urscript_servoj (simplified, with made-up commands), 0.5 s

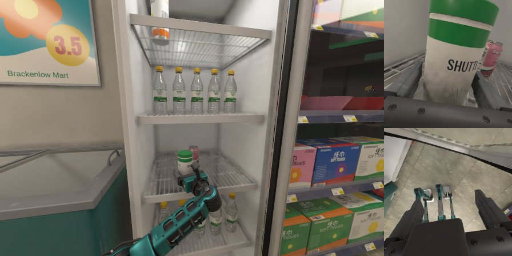R joints 133 36 -116 80 -57 98 -142, 483 -226 204, 0 0 -100, 0 -100 0, 94. L joints 31 23 -26 94 -55 -90 -112, 560 401 58, 46 89 0, 89 -46 1, 88. Torso joints 21. Camera 117 53 359, 81 56 -17, 57 -82 0
right: servoj([2.3165, 0.6310, -2.0260, 1.3912, -1.0031, 1.7049, -2.4800])
right: rq_move(0)
left: servoj([0.5464, 0.4026, -0.4536, 1.6474, -0.9618, -1.5745, -1.9548])
left: rq_move(16)
set_torso([0.021])

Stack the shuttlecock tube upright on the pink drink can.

left: rq_move(41)
